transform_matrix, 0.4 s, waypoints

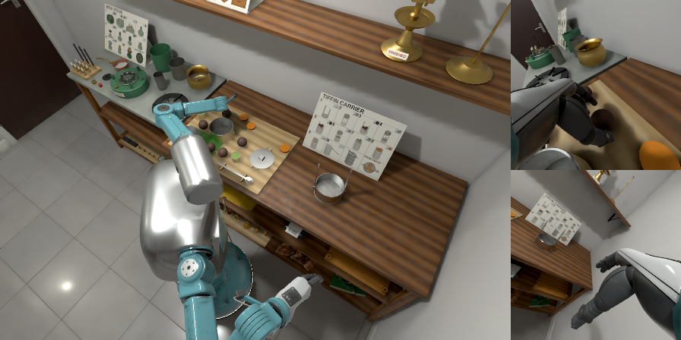R 381 -360 417, 23 13 -97, 84 48 26, 96, tips 15 -12 123, 21 106 124, 4 106 125. L 198 733 60, 34 23 -91, 64 -76 4, 41, tips 15 -8 124, 15 -85 125, 6 -44 74. Base. Camera 281 -536 1296, 3 56 -83, 99 -12 -5
right matrix: -0.499 0.836 0.229 0.381 0.866 0.483 0.127 -0.360 -0.004 0.262 -0.965 0.417; gripper: 0.096; thumb: 0.015 -0.012 0.123; index: 0.021 0.106 0.124; middle: 0.004 0.106 0.125
left matrix: 0.686 0.645 0.337 0.198 0.602 -0.763 0.234 0.733 0.408 0.043 -0.912 0.060; gripper: 0.041; thumb: 0.015 -0.008 0.124; index: 0.015 -0.085 0.125; middle: 0.006 -0.044 0.074
base: 0.000 0.000 0.000

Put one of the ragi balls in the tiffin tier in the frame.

right matrix: -0.499 0.836 0.229 0.381 0.867 0.483 0.127 -0.360 -0.004 0.262 -0.965 0.417
left matrix: 0.686 0.644 0.338 0.198 0.602 -0.763 0.234 0.732 0.409 0.043 -0.912 0.046; thumb: 0.015 -0.011 0.124; index: 0.015 -0.084 0.125
